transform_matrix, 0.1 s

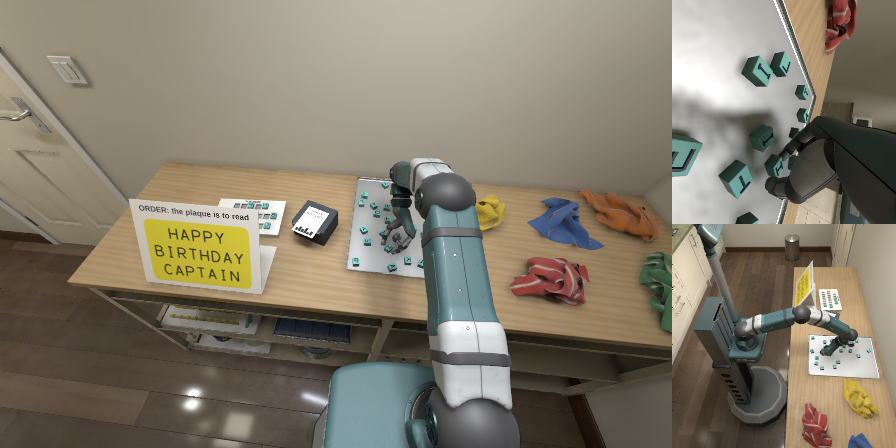R 536 66 23, -42 51 -75, -59 -78 -21, 16, tips 15 25 124, 15 69 125, 7 43 69. Base. Camera 16 182 747, 63 7 -77, 12 -99 0
matrix: 0.692 -0.586 -0.420 0.536 -0.350 -0.782 0.515 0.066 -0.631 -0.209 -0.747 0.023; gripper: 0.016; thumb: 0.015 0.025 0.124; index: 0.015 0.069 0.125; middle: 0.007 0.043 0.069
base: 0.000 0.000 0.000

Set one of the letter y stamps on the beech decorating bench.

matrix: 0.693 -0.584 -0.422 0.537 -0.344 -0.783 0.517 0.066 -0.633 -0.213 -0.744 0.036; gripper: 0.020; thumb: 0.015 0.023 0.124; index: 0.015 0.071 0.125; middle: 0.006 0.043 0.072
